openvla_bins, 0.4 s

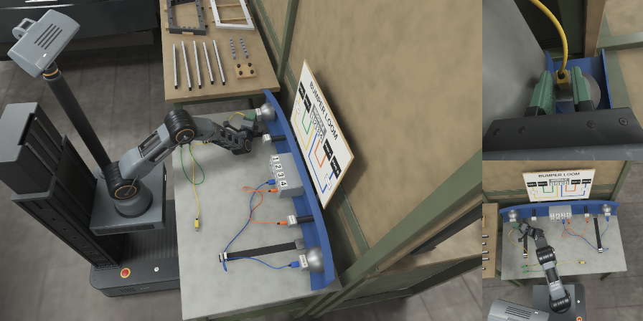R 50 -203 1427, 27 -75 60, 3 -62 -79, 24. Base. Camera 1092, 3 -58 -81

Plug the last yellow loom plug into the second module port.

121 136 110 128 128 128 67 128 128 128
